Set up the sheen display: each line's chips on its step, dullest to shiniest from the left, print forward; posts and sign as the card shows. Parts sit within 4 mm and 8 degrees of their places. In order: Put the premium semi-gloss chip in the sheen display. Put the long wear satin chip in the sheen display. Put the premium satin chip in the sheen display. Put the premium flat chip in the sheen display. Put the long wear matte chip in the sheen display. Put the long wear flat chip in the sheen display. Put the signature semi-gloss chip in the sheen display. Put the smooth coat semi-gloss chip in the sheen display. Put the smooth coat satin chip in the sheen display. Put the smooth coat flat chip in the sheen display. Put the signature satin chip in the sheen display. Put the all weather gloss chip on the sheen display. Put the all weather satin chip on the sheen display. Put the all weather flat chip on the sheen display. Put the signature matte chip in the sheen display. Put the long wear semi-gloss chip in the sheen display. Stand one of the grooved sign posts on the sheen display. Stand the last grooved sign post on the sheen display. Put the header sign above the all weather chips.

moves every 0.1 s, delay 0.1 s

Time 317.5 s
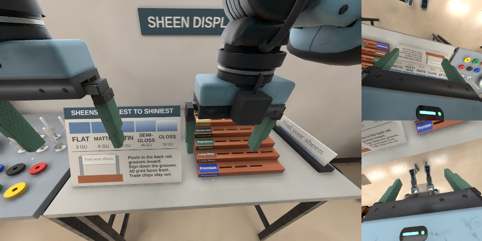C536 R515544291500600500600500505110e591504283 L457534282501600500400501494110e386502263 E497535

hold
R500497500e499505505 L500497500e501504506
R500490499501500500500e497510512 L500490499501500500500e503510516
R500482499e495508514 L501482499e505508520
R500476499501500500500e493501511 L501476499501500500500e508501517
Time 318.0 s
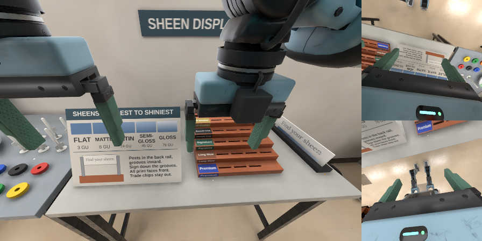C536 R515544292500600501600500505110e590508286 L457533283501600501400501494110e386507267 E497535

R500471499501500500500e492496507 L501472498e510496513
R500469498501500500500e491493504 L500470497e509490507
R500473499e493489500 L500473498501500500500e506483499
R500477500e495488496 L500477499e502479493
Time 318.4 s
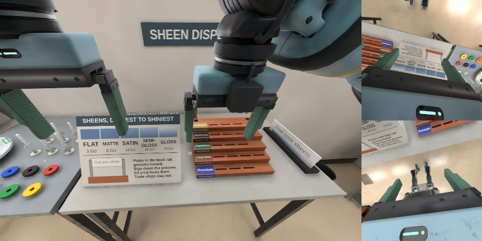C536 R515543297500600503600500505110e586519296 L456532288501600502400501493110e390517279 E497535

R500478500e496487494 L500478500e502477490
R500479500e496488493 L500479500e502478488
R499484500e495492492 L500484501e502481488
R499489502499500500500e496494490 L500489502499500500500e502484486
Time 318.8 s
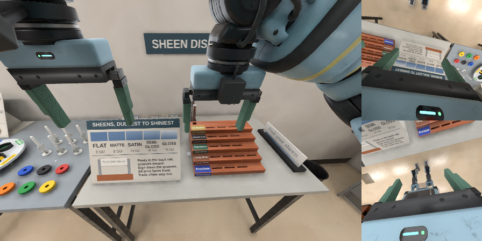C536 R514544305500600503600500505110e584524302 L456534296501600503400501493110e390517283 E497535

R500495504e499495489 L500495504498500500500e501488488
R500503504498500500500 L500503505
L500504504499500500500
L500500501
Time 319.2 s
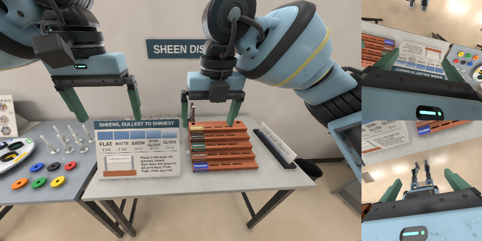C536 R514550316500600499600500505110e582529308 L455540308501600500400501493110e390520288 E497535

R500496499
hold
B501500498
B504501491
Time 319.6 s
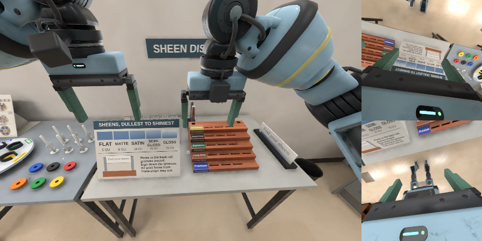C536 R514550315500600500600500505110e582530308 L455539307501600500400501494110e390520288 E497535

B508503479
B514504466
B519505454
B523505444
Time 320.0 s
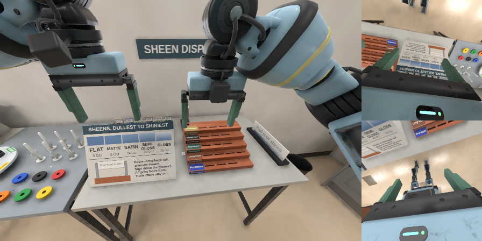C536 R514549315500600500600500505110e582530308 L455539307501600501400501493110e390520288 E497535

B526506436
B528507430
B530507426
B531507424
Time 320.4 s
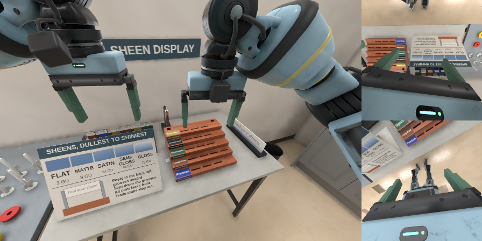C536 R514549315500600500600500505110e580529308 L455539307501600500400501493110e389520283 E497535

B530507426
B529506428
B528506433
B525506439
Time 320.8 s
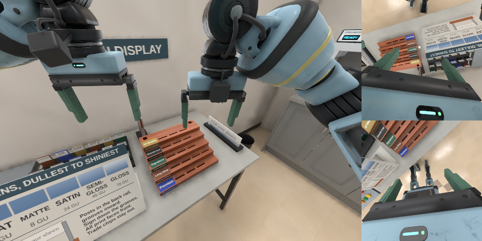C536 R514549315500600500600500505110e581529308 L455539307501600500400501493110e389520283 E497535

B520505449
B516504459
B512503470
B507502483
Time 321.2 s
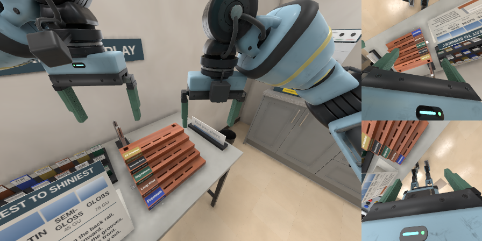C536 R514549315500600500600500505110e582529307 L455539307501600500400501493110e390520286 E497535

hold
hold
hold
hold
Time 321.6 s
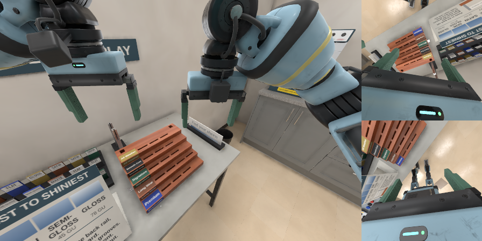C536 R514549315500600500600500505110e582529307 L455539307501600501400501493110e390520288 E497535

hold
E501500
E514505
E541513
